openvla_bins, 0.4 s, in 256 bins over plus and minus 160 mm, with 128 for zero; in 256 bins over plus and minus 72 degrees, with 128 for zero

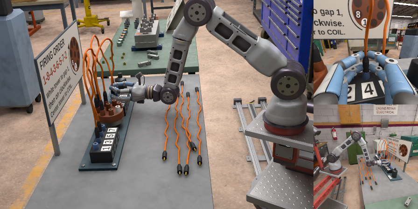R -189 -60 1694, -97 -5 22, 22 -47 86, 3, tips 18 -9 147, 18 10 147, -18 13 146, -18 -13 146. Base. Camera 773, -8 -90 -43

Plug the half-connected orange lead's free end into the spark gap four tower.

126 117 123 128 128 128 0 128 128 128 128 128 128 128 128 128 128 128 128 128 128 128
